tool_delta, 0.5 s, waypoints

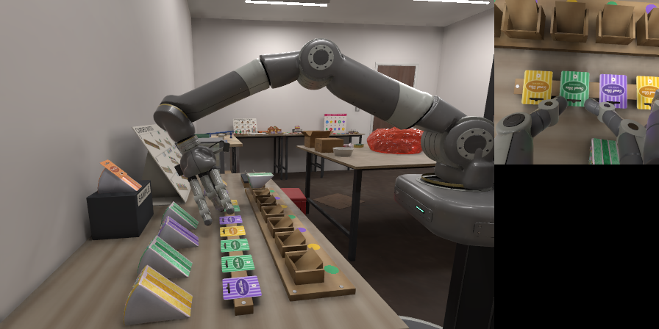R -86 245 688, 41 91 5, 13 -1 -99, 25, tips 0 -27 176, 30 119 162, 0 22 178, -30 118 163. Base. Camera 1071, 0 19 98, 100 1 0

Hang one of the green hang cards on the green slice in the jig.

R555435460500500500496t500501500i500501499m500497499r500502498
